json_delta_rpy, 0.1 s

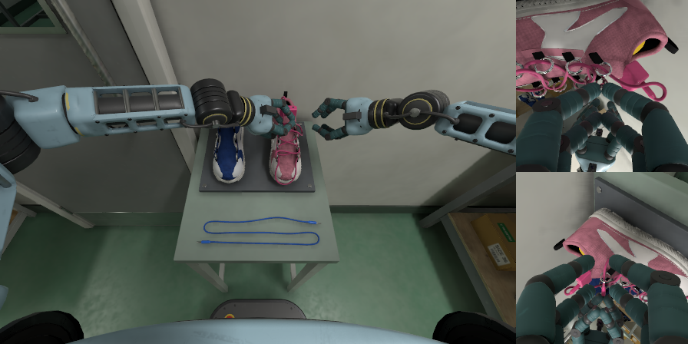R 575 -168 970, 51 62 -60, -73 -5 -68, 14, tips 19 -15 131, 19 15 131, -19 16 131, -19 -15 131. L 561 -68 981, 42 -70 -58, 83 5 55, 0, tips 19 7 131, 19 -9 131, -19 -6 132, -19 6 132. Base. Head 0 55. Camera 141 -1 1369, 56 0 -83, 0 -100 0

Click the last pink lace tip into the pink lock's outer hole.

{"right": {"position": {"x": -3.8, "y": 4.4, "z": 2.2}, "rotation": {"roll": 2.3, "pitch": -2.2, "yaw": 2.1}, "grip": 0.13}, "left": {"position": {"x": -2.8, "y": 8.9, "z": 5.6}, "rotation": {"roll": -0.8, "pitch": 3.3, "yaw": 1.6}}}
